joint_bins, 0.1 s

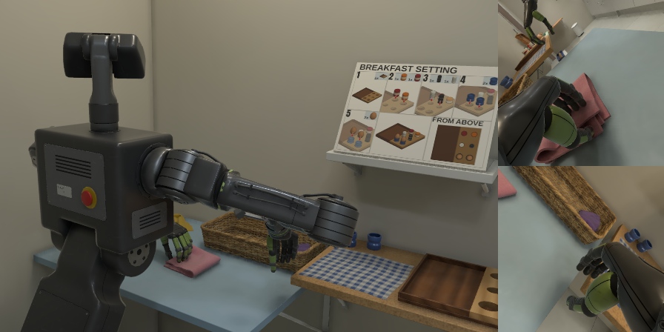R joints 57 69 -81 125 37 -52 54, 420 -234 123, 1 1 -100, 96 28 1, 45, tips 15 16 125, 21 77 125, 4 77 125, -12 77 121, -27 79 109. L joints 36 38 -47 71 105 -74 -92, 440 169 25, -3 -26 -97, 16 95 -26, 35, tips 15 -23 124, 21 -72 125, 4 -73 125, -13 -73 122, -28 -75 109. Torso joints 474. Base. Camera -708 -872 707, 81 53 -23, 55 -83 2

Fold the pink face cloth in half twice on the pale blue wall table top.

128 128 128 128 128 128 128 121 128 128 128 128 128 128 128 128 128 128 128 128 128 128 128 127 129 128 130 128 130 130 82 128 123 128 128 132 129 128 132 127 128 132 128 127 132 128 128 128 128 128
